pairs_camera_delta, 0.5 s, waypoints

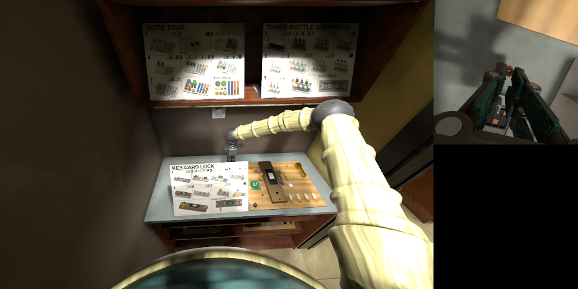R 100 116 1025, 1 76 65, 5 65 -76, 11. Base. Camera 845, 0 -76 -65

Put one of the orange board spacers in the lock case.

position x=-177 y=-5 z=+3 rotation rx=+0.1 ry=-0.1 rz=+0.1 grip=-5 | base forward=+0 left=+0 turn_left=+0.0
